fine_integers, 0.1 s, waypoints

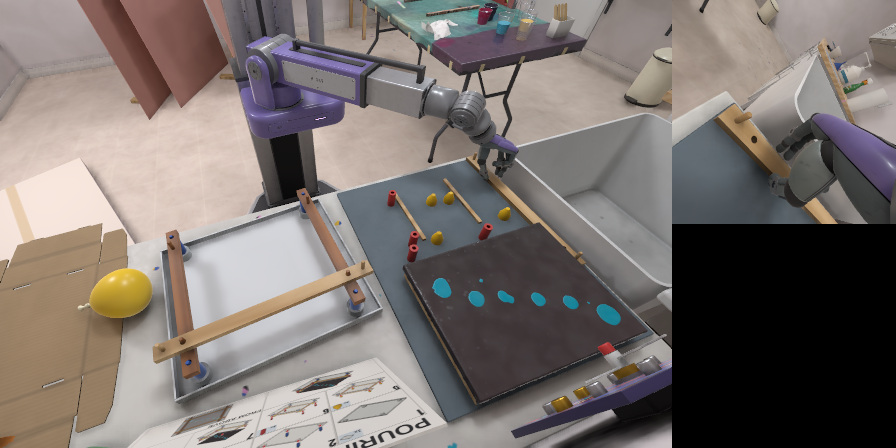R 599 486 30, 33 0 -94, 2 100 0, 28, tips 14 26 122, 24 71 123, 7 68 122, -8 30 74, -19 28 72. Base. Camera 1109 -143 639, -62 19 -76, 33 94 -3
59873,48554,3038,263,28053,-18,2847,1395,2574,12164,2359,7089,12309,685,6753,12203,-799,3001,7358,-1889,2810,7196,0,0,0

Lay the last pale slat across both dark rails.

59897,48578,3035,262,28054,-24,4791,1495,1474,12164,2359,8089,12309,685,7953,12303,-899,3101,7658,-1889,3110,7096,-12,-3,3
